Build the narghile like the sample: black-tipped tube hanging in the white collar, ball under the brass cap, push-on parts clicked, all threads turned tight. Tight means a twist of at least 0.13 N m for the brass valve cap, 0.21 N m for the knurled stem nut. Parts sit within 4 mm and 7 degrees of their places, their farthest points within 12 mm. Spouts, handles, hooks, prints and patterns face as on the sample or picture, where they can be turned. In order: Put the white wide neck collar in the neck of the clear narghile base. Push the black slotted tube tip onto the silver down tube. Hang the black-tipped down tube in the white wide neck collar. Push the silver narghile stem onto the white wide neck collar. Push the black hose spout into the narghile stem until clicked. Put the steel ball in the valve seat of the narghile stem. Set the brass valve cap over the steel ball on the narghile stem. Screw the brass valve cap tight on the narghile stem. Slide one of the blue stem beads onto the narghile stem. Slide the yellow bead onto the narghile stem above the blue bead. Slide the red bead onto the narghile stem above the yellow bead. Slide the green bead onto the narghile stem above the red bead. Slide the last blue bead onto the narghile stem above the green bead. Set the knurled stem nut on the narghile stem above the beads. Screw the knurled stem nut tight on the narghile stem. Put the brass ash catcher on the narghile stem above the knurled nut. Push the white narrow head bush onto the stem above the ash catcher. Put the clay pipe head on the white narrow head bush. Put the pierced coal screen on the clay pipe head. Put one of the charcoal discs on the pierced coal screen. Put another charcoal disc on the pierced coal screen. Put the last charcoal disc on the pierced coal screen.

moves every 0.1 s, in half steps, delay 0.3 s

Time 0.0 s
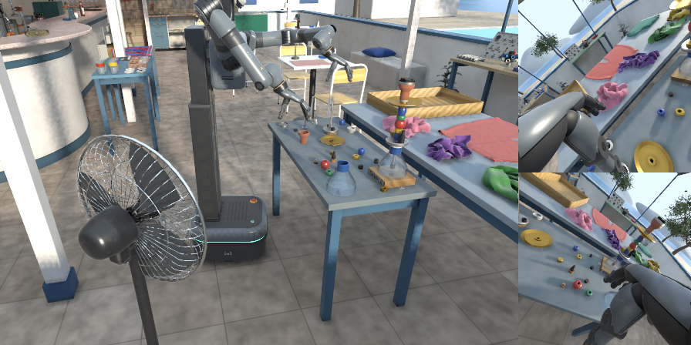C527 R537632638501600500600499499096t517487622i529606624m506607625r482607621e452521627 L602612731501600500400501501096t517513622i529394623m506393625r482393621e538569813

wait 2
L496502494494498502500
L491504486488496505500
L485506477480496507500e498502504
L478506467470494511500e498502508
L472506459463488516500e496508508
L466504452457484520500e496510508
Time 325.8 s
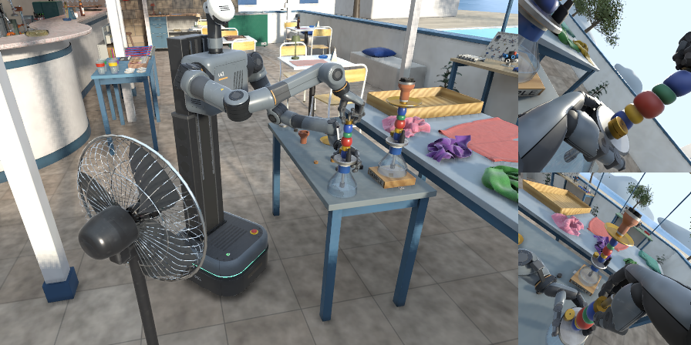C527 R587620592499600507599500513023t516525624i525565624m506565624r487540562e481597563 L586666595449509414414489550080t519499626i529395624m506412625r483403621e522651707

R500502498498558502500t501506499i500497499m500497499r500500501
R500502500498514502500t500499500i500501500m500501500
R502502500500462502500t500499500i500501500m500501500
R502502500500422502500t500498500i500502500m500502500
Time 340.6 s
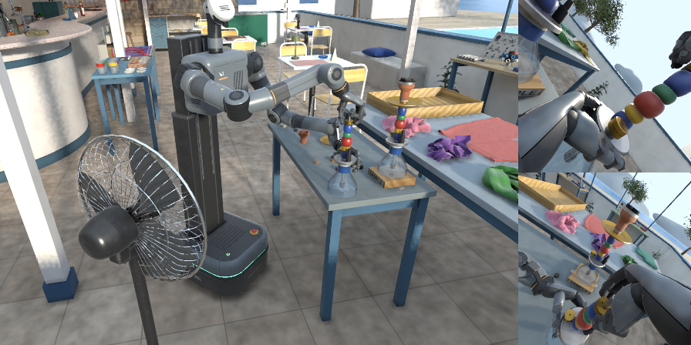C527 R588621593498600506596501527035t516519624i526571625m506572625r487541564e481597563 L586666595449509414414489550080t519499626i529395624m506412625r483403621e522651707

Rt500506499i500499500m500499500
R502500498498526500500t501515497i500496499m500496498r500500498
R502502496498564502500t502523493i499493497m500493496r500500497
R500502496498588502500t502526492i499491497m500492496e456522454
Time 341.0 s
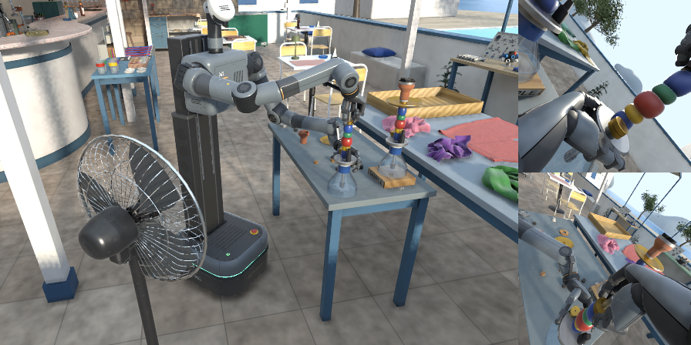C527 R588621593495600506570499571027t517521624i525565625m506565625r487541567e488592570 L586666595449509414414489550080t519499626i529395624m506412625r483403621e522651707

R500502498498598500500t502525493i499489497m500491497r500500497
R502502500498602498500i499488497m500490497r500500497
R502502498498602500500t503524493
R500502498498596500500r500500497
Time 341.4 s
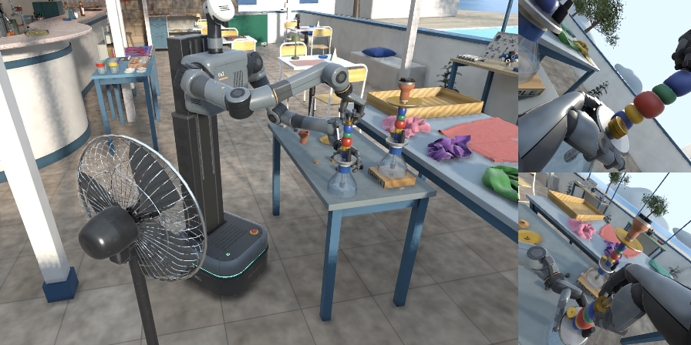C527 R587621592497600506596501529023t517525623i525565624m506565623r487541564e482595564 L586666595449509414414489550080t519499626i529395624m506412625r483403621e522651707

R500502498498588500500t503521494i499490497m500492497e525494527
R500500498498558500500t501509498i500496499m500496499r500500499
Rt500499500i500501500m500501500r500500502
R500502500500504502500t500499500i500501500r500500502
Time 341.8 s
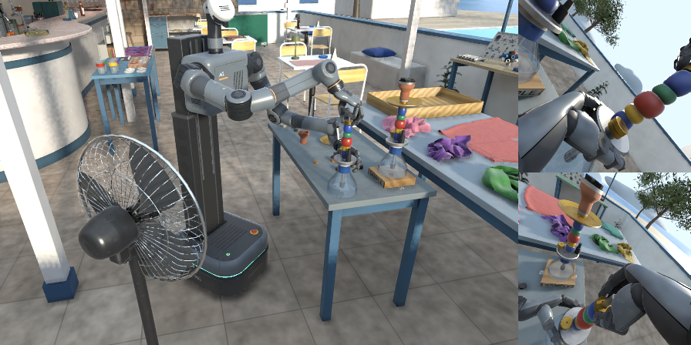C527 R588621592503600507591500458023t516525624i525565624m506565624r487541560e482597563 L586666595449509414414489550080t519499626i529395624m506412625r483403621e522651707

Rt500498500i500502500m500502500
Rt500498500i500502500m500502500
R502502498t500496500i500505500m500504500
Rt501497500i501506500m500506500r500500503
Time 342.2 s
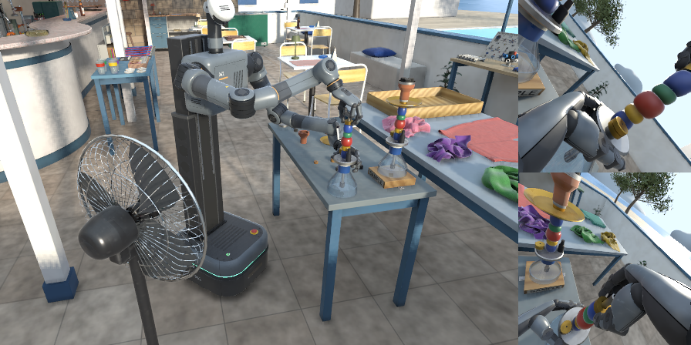C527 R587621592504600506582500442027t516523624i525567625m506566624r487541561e484596566 L586666595449509414414489550080t519499626i529395624m506412625r483403621e522651707

Rr500500504
R500500498500498500500i500502500m500503500
R502500498500470500500t501500500r500500502
R504502500500432500500r500500501
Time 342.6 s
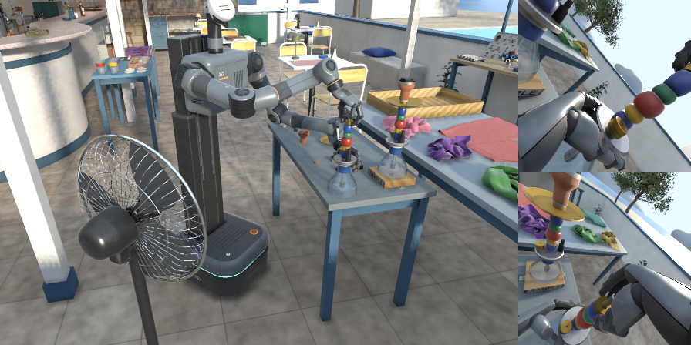C527 R587621592504600506582500442034t516521624i526571625m506570624r487541562e484596566 L586666595449509414414489550080t519499626i529395624m506412625r483403621e522651707

R504502500502408500500r500500501
R502500500502398500500
R502500500502394500500
R504500500502396498500t500501500i500499500m500499500
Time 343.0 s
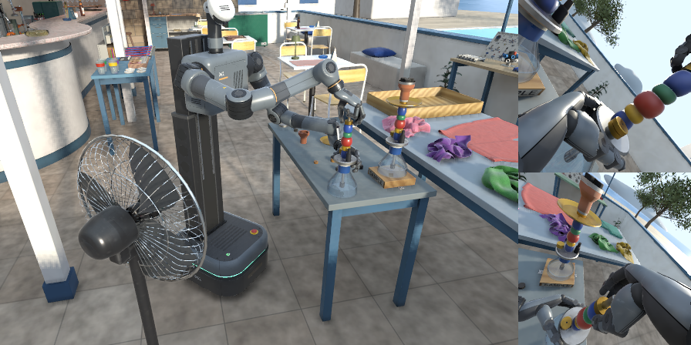C527 R588621593501600506596500473037t517520624i526573625m506573624r487541566e482597564 L586666595449509414414489550080t519499626i529395624m506412625r483403621e522651707

R504500502504400498500t500505500i500495500m500494500
R504498502502406500500m500490500
R502500502502434500500t500505500i500495500m500495500
Rt500499500i500495500m500495500
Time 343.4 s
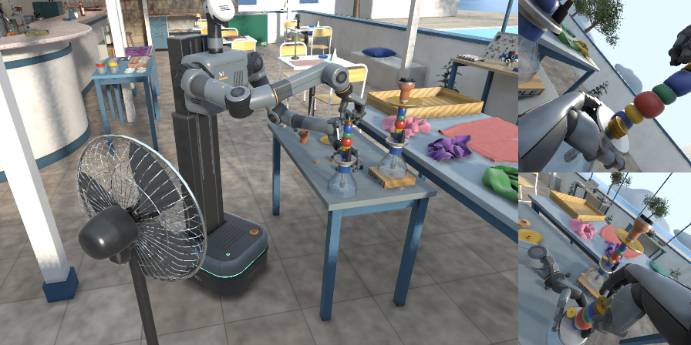C527 R588621592496600505588501548036t517520624i526573625m506573624r487541566e482595563 L586666595449509414414489550080t519499626i529395624m506412625r483403621e522651707

R502500498498522500500t500503499i500499500m500499500
R502502496498564500500t500510498i500497499m500497499r500500499
R500502496498590500500t501519496i500495498m500494497r500500497
R498502500498600500500t503525493i499490497m500490496e454516452
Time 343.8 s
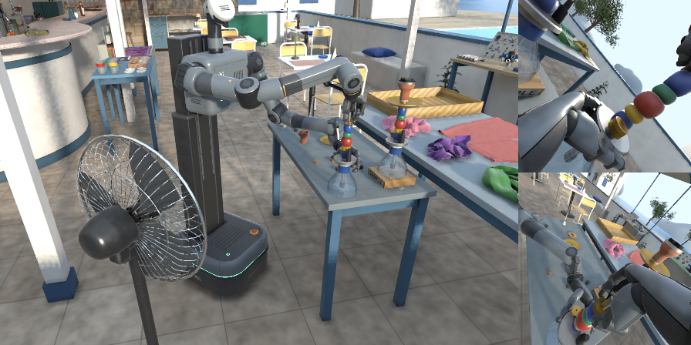C527 R588620593494600505565500576028t517521624i525566625m506565625r487541566e490589573 L586666595449509414414489550080t519499626i529395624m506412625r483403621e522651707

R500502502500604500500r500500497
R500502502500606500500t504523494i499488497m500489496r500500497
R500500502498602500500
R500500502498596500500t504521494m500490496r500500497
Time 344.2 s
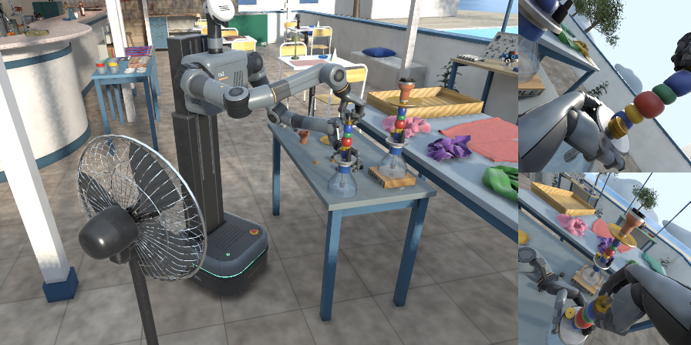C527 R588621592497600506596501528024t515525623i525566624m506564624r487541564e481594562 L586666595449509414414489550080t519499626i529395624m506412625r483403621e522651708

R502500502498570498500t502510498i500495499m500495499r500500499
Rt500500499i500501500m500501500r500500502
R504500502498482500500t500499500r500500502
R504502502500440502500t500499500i500502500m500502500
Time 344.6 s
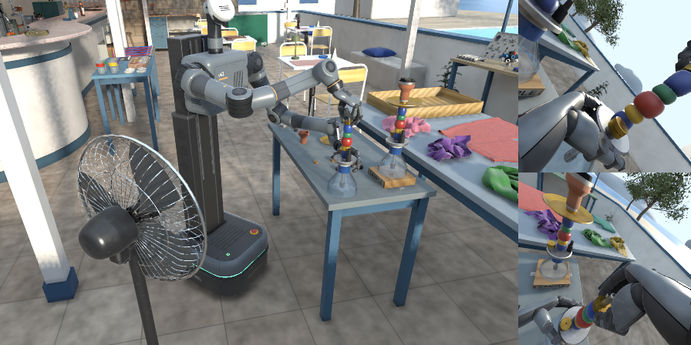C527 R587621592504600507586500448023t515525623i525566624m506563624r487541560e482595564 L586666595449509414414489550080t519499626i529395624m506412625r483403621e522651707

R504502502502412500500t501499500i500502500m500502500e475496471
R504502502502398500500t501498500i500504500m500503500
R504498500500394500500t501497500i500504500m500507500r500500502
R504498500502396498500i500504500m500507500r500500503
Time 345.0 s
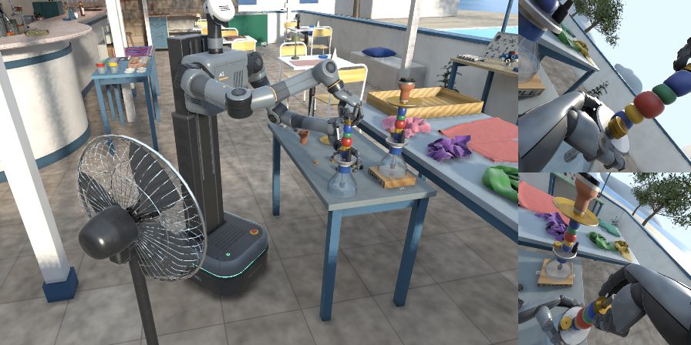C527 R588621592502600507595501469028t515522623i525568625m506566625r487541562e482595563 L586666595449509414414489550080t519499626i529395624m506412625r483403621e522651707

R504500500502400500500t501506500i500495500m500496500r500500504
R502500500500404500500t501506500i500495500m500495500
R502498502502428498500t501503500
R502500502502466500500i500498500m500498500
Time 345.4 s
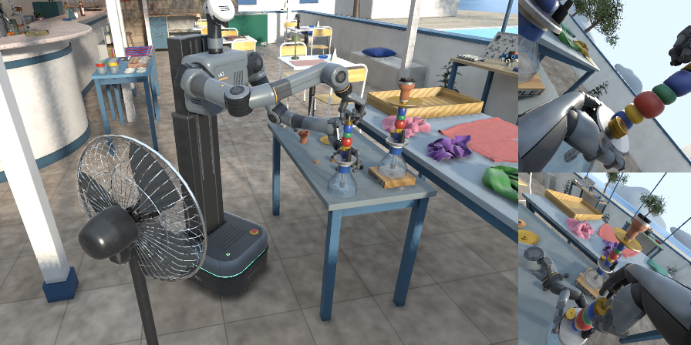C527 R588621593497600506589500545036t516520623i526572625m506573625r487541564e482593562 L586666595449509414414489550080t519499626i529395624m506412625r483403621e522651708

R502502500500512500500t501510498i500497499m500497499r500500499
R502502498498556500500t501520495i499493498m500493497r500500497
R500502496498586502500t502527493i499490497m500490496
R500502500498598500500t503524493i499490497m500492497r500500497e456536458
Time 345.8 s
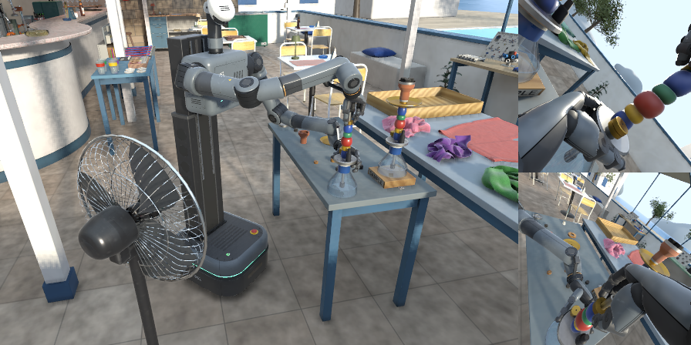C527 R588621593495600505565500576029t517521624i525566625m506567625r487541566e490588572 L586666595449509414414489550080t519499626i529395624m506412625r483403621e522651708

R500502500498602500500t503523494i499488497m500491497r500500497
R500502500500606500500
R500502500498606500500r500500497
R500502500498600500500t504523493r500500497
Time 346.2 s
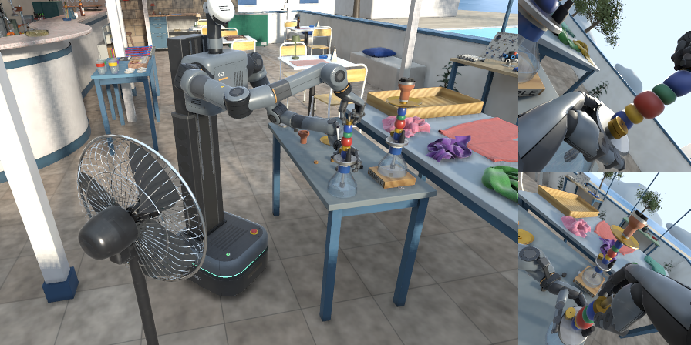C527 R588621592498600506597501523023t516525623i525566624m506564623r487541563e482594562 L586666595449509414414489550080t519499626i529395624m506412625r483403621e522651708

R500502500498576498500t502513497i499493498m500495498r500500499
R500502500498538500500t500501500i500499500m500499500r500500501
R502502500498494502500t500499500i500501500m500501500r500500502
R504502502500448500500t500498500i500501500m500501500
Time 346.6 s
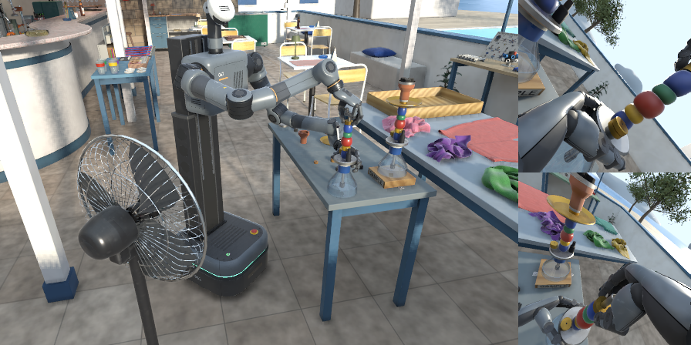C527 R587621592504600507587500450023t515525623i525566625m506564624r487541559e482596564 L586666595449509414414489550080t519499626i529395624m506412625r483403621e522651708

R504502500502416500500t500498500i500502500m500502500
R502502498502400500500t500498500i500503500m500502500
R502500500500396500500t501496500i501505500m500506500r500500502
R504500500502396500500t501498500r500500504
